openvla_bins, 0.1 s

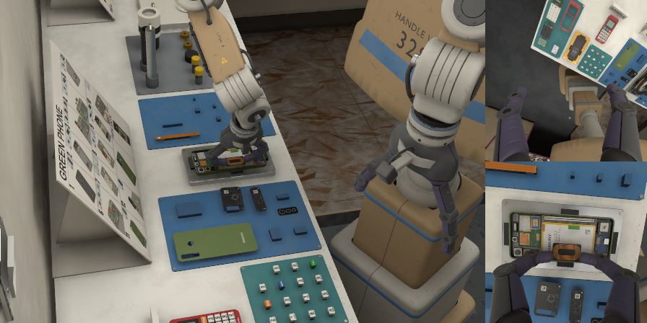R -17 2 1545, -13 50 86, 96 -15 24, 37, tips 0 -27 130, 0 27 130. L 218 70 927, -6 72 69, -69 -53 49, 126, tips 0 75 146, 0 -74 147. Base. Camera 1096, 6 -72 -69

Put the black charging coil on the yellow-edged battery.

128 128 129 128 128 128 46 128 128 128 128 128 128 128 128 128 128 128 128 255 128 128 128 128 128 128 128 128 128
